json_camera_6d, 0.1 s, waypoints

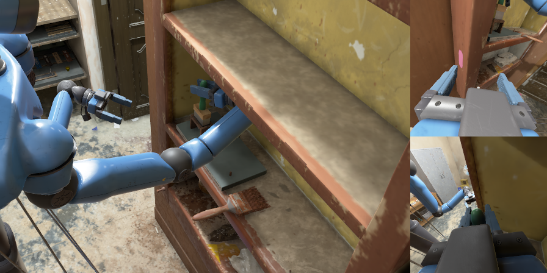R -24 -162 1432, -83 -27 49, 55 -55 63, 30. L -305 -93 1653, 93 36 2, -24 66 -72, 94. Base. Camera 2235, 4 -73 -68
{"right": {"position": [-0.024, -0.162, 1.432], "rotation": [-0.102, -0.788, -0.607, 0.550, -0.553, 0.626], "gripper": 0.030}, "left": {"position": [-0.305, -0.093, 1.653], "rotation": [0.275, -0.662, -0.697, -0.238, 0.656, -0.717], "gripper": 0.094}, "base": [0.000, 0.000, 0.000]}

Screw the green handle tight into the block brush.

{"right": {"position": [-0.026, -0.161, 1.430], "rotation": [-0.106, -0.785, -0.610, 0.511, -0.570, 0.644], "gripper": 0.000}, "left": {"position": [-0.305, -0.093, 1.653], "rotation": [0.275, -0.662, -0.698, -0.238, 0.656, -0.716], "gripper": 0.094}, "base": [0.000, -0.001, 0.000]}
